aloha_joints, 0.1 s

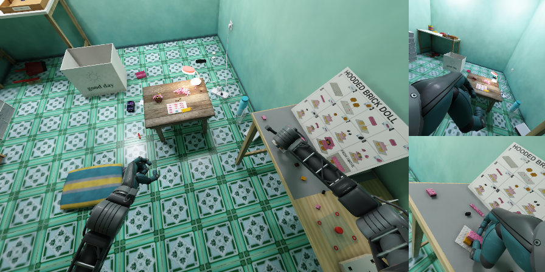R joints 13 48 -27 91 11 -84 91, 507 -480 772, -1 -1 -100, 37 -93 0, 4, tips 18 34 106, 18 60 108, 6 45 63, -10 43 56. L joints -9 31 -20 131 10 -54 81, 467 120 922, 31 -68 -67, -91 -42 1, 13, tips 18 -27 107, 17 -67 107, 6 -44 74, -10 -40 66. Torso joints 368. Base. Head -13 60. Camera 225 -15 1515, 49 -11 -87, -23 -97 0
[-0.161, 0.534, -0.341, 2.292, 0.169, -0.937, 1.409, 0.13, 0.018, -0.027, 0.107, 0.017, -0.067, 0.107, 0.006, -0.044, 0.074, -0.010, -0.040, 0.066, 0.233, 0.833, -0.473, 1.594, 0.195, -1.460, 1.590, 0.04, 0.018, 0.034, 0.106, 0.018, 0.060, 0.108, 0.006, 0.045, 0.063, -0.010, 0.043, 0.056, 0.368, 0.000, 0.000, 0.000, -0.227, 1.048]

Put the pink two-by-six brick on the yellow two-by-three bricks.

[-0.162, 0.534, -0.341, 2.293, 0.169, -0.937, 1.409, 0.13, 0.018, -0.027, 0.107, 0.017, -0.066, 0.107, 0.006, -0.043, 0.074, -0.010, -0.040, 0.066, 0.230, 0.832, -0.474, 1.593, 0.193, -1.456, 1.593, 0.00, 0.018, 0.040, 0.104, 0.019, 0.054, 0.104, 0.006, 0.045, 0.063, -0.010, 0.044, 0.056, 0.368, 0.000, 0.000, 0.000, -0.226, 1.048]
